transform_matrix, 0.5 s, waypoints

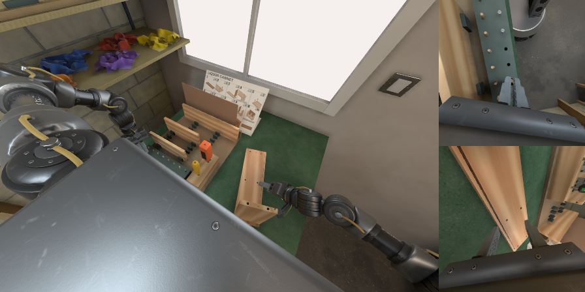R 426 -12 81, 18 66 -73, -23 75 62, 54. L 240 611 98, -11 -29 -95, -94 35 0, 6. Base. Head 34 55. Camera 109 40 761, 47 32 -82, 56 -83 0
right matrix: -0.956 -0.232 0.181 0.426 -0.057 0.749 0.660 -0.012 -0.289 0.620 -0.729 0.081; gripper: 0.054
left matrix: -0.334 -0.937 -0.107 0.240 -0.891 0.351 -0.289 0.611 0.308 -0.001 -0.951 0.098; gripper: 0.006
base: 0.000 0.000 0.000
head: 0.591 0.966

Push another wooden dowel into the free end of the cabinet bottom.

right matrix: -0.956 -0.232 0.180 0.426 -0.057 0.749 0.660 -0.012 -0.288 0.620 -0.730 0.081
left matrix: -0.116 -0.992 -0.040 0.320 -0.952 0.122 -0.280 0.511 0.283 0.006 -0.959 0.190; gripper: 0.000
